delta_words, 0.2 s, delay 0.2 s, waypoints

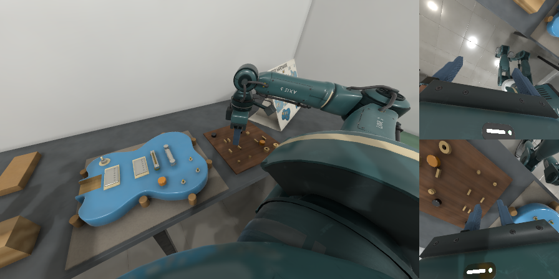R 98 322 406, -1 100 0, -25 -1 -97, 35. L -440 86 -158, 0 100 0, 73 0 69, 110. Base. Head -43 39. Camera 424, 0 63 78, 100 0 0

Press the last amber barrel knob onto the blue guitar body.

R right 50 away 30 tipaway 1 ccw 7 L right 0 B500500500 E500500
